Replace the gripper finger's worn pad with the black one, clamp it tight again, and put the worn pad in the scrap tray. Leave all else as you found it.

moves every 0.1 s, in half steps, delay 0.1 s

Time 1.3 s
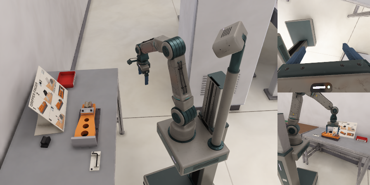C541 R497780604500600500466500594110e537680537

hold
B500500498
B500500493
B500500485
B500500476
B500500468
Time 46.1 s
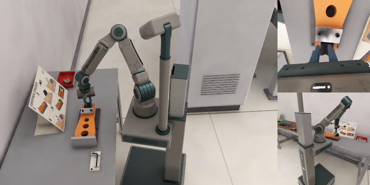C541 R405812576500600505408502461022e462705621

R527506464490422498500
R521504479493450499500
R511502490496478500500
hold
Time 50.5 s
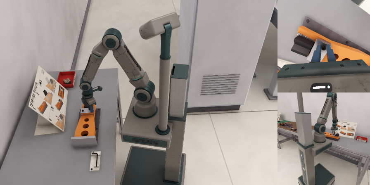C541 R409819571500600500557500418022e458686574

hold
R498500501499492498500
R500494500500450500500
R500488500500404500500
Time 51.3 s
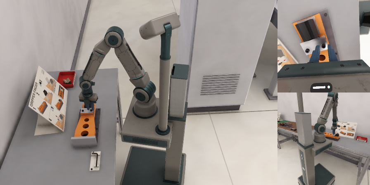C541 R409815571500600500600500503022e460686581

R484500499499374498500
R477500498500374500500e486518545
R470500499500374500500e485522550
R469500500500376500500e483526551
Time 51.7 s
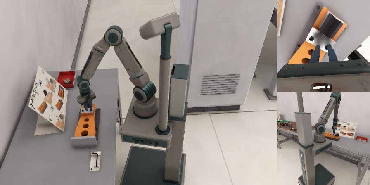C541 R404815571500600500560500580022e458689590

R468500498502376499500e481530552
R468500498502376499500
R470500499500374500500
R475500499500374500500e485538556
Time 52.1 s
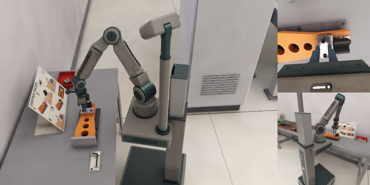C541 R398815571500600500476500597022e454696601

R484500499500376500500e488540557
R488502499502376499500e489540555
R494506501502376499500e490542552
R497512499500374500500
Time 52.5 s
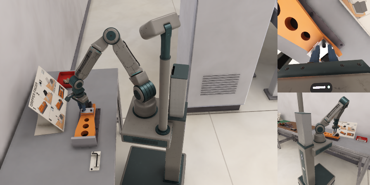C541 R395816571500600500409500542022e452704612

R500514500499374498500
R500514500502376499500e490548547
R500510500500376500500e492548546
R500506500500384500500e495544540
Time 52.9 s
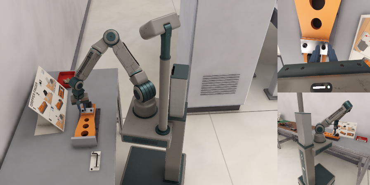C541 R395818571500600500410500456022e450714622

R500502500500424500500
R500500500500470500478
hold
R500500500500500500500
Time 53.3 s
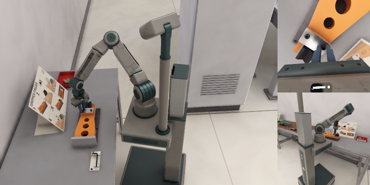C541 R395818571500600500430500429012e450717625

hold
R500500500500508500500
R500500500500550500500
R500500500500596500500e503466470
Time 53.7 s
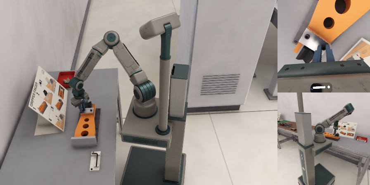C541 R395818571500600500421500439012e450716624

R500500500500620500500
R500500500501624502500e501458457
R500500500501624502500
R500500500500626500500
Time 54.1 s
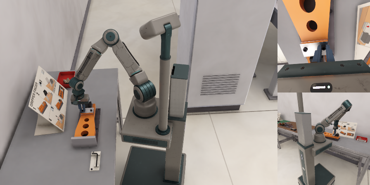C541 R395819571500600500402500520012e450707615

R500500500500626500500
R500500500500624500500e502468450
R500500500500624500500
R500500500500626500500
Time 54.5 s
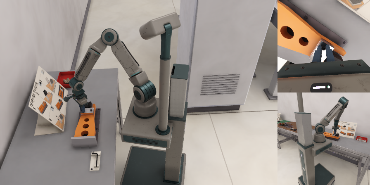C541 R395819571500600500454500589012e451700605

R500500500501626502500e500472451
R500498500501624502500
R500498500500624500500
R500498500500626500500
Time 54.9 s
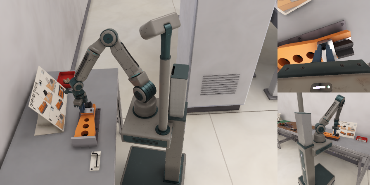C541 R395819571500600500540500592012e450695594

R500498500500626500500
R500498500501624502500e500486460
R500498500501624502500
R500498500501624502500
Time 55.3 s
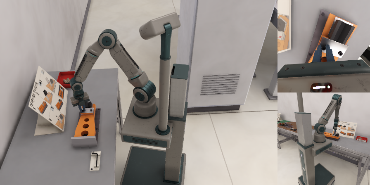C541 R395819571500600500596500526012e450692585

R500498500498626501500
R500498500498626501500
R502498499500624500500e500494464
R502498499502616499500
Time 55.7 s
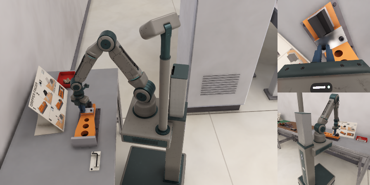C541 R395819571500600500581500442012e449691577

R503498501500576500500
hold
R502498499500506500500
hold
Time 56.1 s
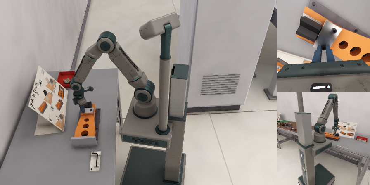C541 R395819571500600500557500418012e449690574

hold
R502498499500498500510
hold
hold
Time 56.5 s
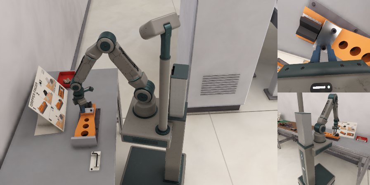C541 R395819570500600500557500418022e450690574

hold
R500496500
R503474496500494500500
R504452489501482502500
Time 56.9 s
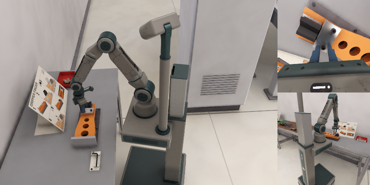C541 R395817570500600500559500419022e451689574

R512456470501450506500
R519478453503420510500
R523494442504404512500
R523498439506402513500e525488497
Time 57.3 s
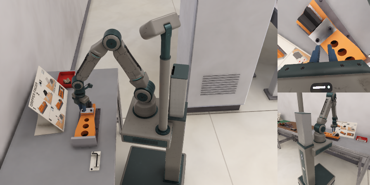C541 R398811562494600500590506456022e459685572

R524500441508402512500e521490496
R523500439511402513500e518492491
R523500439512402512500
R523498439515402513500
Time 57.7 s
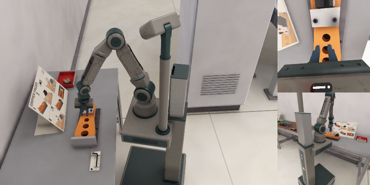C541 R403811549485599500596515525022e463683570

R523498442517402512500
R523500439520404513500
R523500439521404512500
R523498439524404513500
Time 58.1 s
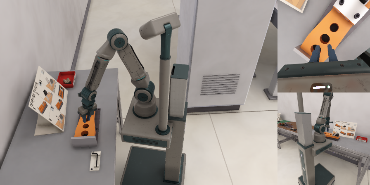C541 R408810537476597500555514582022e466682565

R523498439526406512500
R523500439527406514500e505498478
R523500439529406513500
R524500441531406514500
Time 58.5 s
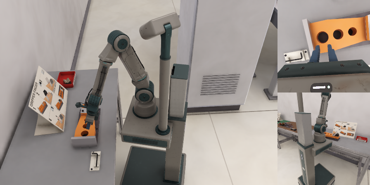C541 R413810525467594499490498599022e467681560

R524498441536408514500
R523498439536410514500
R522498440538410514500
R522500440540410514500
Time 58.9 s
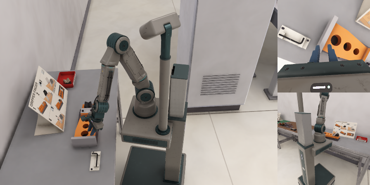C541 R418810512459591499434471569022e467682554

R525504434543412514500
R529512428542416513500
R530528425537432511500
R530542429527450509500
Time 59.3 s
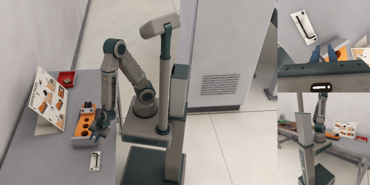C541 R423813498452588498413452511022e460686545

R529554432513472505500
R528560439505490502500
R523556448
R518546460500500500500
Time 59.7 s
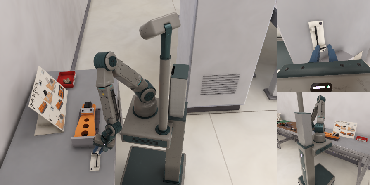C541 R429824485450587499413450497022e449697530

R511526477
R505510491
hold
hold
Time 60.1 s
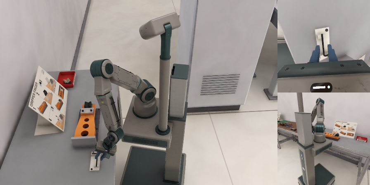C541 R430828482450587498413450497022e447701526

R492518502500500500495
R483534502
R481538503
R485528501
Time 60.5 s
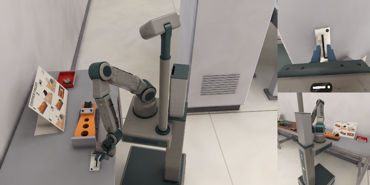C541 R428833483450587499413450496017e443705524

R487524502
R488522499
R493514499
hold
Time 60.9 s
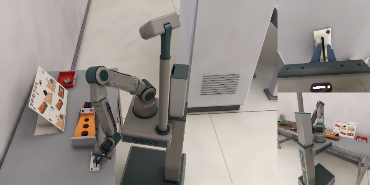C541 R426837483450587499413450497017e440708523

R498504501500500500483
hold
hold
hold
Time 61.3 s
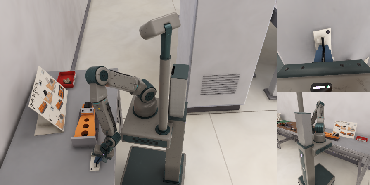C541 R426837483450586498414450497005e440709523

R500492500
R500476500
R500464500
R500460500
R500470500
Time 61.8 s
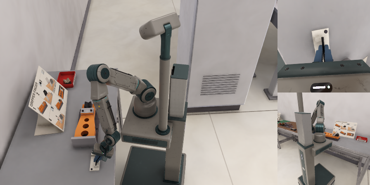C541 R426832483450587498413450497005e444704526

hold
hold
hold
hold
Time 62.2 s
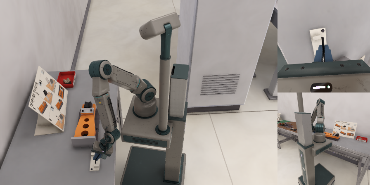C541 R425829482450587499413450497005e445702527

R499466516
R496432533
R496404551504496498500e568424583
R494400565513492496500e583424591
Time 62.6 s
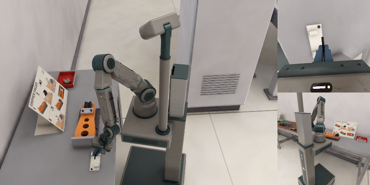C541 R425818488450587498413450495005e453692536

R493416580529482490500e572440587
R495436589544472485500e553460572
R494456597556462477500e528480553
R494474601565454468500
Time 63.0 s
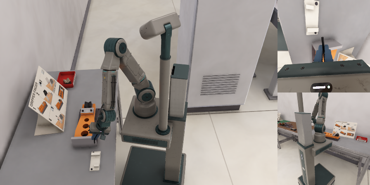C541 R424804505458590514413464467005e465683551

R497488606569448459500
R496496609572446451500
R497496611571444445500
R497496611569446437500
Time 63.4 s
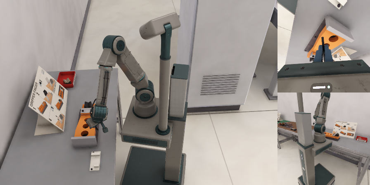C541 R423802527476587544430516431005e459685556

R497494611565448432500
R496494609562452427500e426542521
R496492609558454422500e425548524
R494494610552460421500
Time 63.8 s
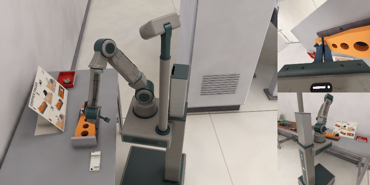C541 R423800549495568573479570432005e445693561

R494496606545468429500
R495504589532480446500
R496512573518490469500
R494518561507496488500
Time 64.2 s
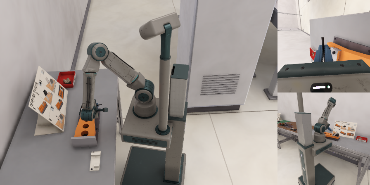C541 R422801568506550587520584450005e436700566

R497516548503498496500
R499510525
hold
hold
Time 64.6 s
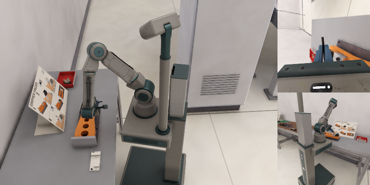C541 R421803575506549587522585451005e435701569

hold
hold
R503510501
R505520502
R503522501
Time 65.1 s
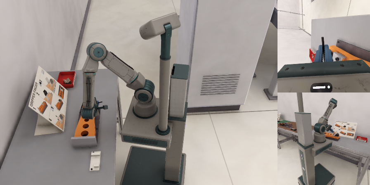C541 R422805575506549587522585451005e434702568

R500516500
R500512500
R500512500
R497508499499500498500
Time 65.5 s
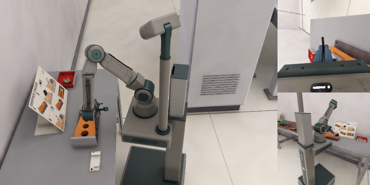C541 R422808575506548587521585452005e431704568

R495506498
R495506498
R495504498
R494506501498500501500
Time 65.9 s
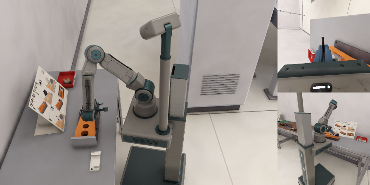C541 R422808574507548587521585452005e431705568

R496508504498498505500
R497512504497498513500
R500514500498498519500
R502516499495500522500
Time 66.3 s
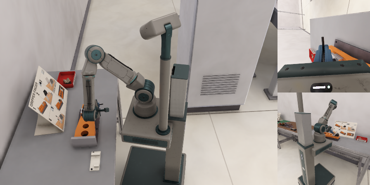C541 R422809575503549587515586452005e431705567

R504516498496502524500
R503514496498506519500
R503510496499510512500
R504504494499514507500e491510504
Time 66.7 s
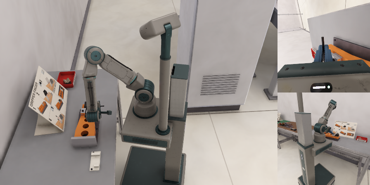C541 R423812574500550587501587450005e430705565

R503504492499516503500
R502502490500518500500
R502502490500520500500
R502502490498518501500
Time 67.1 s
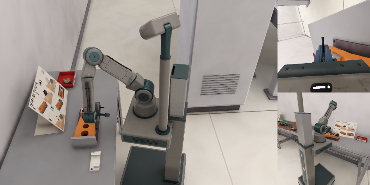C541 R424812572510549586494587451005e428707566

R500502491498516501500
hold
hold
hold
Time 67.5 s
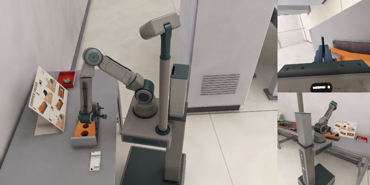C541 R424812571516550585490587451005e428708566

R500500491499514498500
R499500485499526498500
R498500483500532500500
R498502483498532501500
